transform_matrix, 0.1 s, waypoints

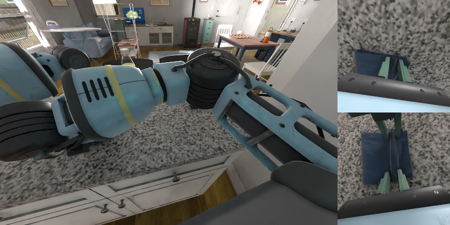R 489 139 938, 53 2 -85, 3 -100 0, 22. L 609 126 935, 1 0 -100, -7 -100 0, 22. Camera 211 -26 1253, 69 -23 -69, -32 -95 0
right matrix: 0.849 0.035 0.526 0.489 0.027 -0.999 0.022 0.139 0.527 -0.005 -0.850 0.938; gripper: 0.022
left matrix: 0.997 -0.071 0.007 0.609 -0.071 -0.997 -0.003 0.126 0.007 0.002 -1.000 0.935; gripper: 0.022

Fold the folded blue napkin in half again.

right matrix: 0.855 0.037 0.517 0.489 0.032 -0.999 0.020 0.129 0.518 0.000 -0.856 0.935; gripper: 0.037
left matrix: 0.997 -0.073 0.005 0.609 -0.072 -0.997 -0.005 0.117 0.006 0.005 -1.000 0.933; gripper: 0.036
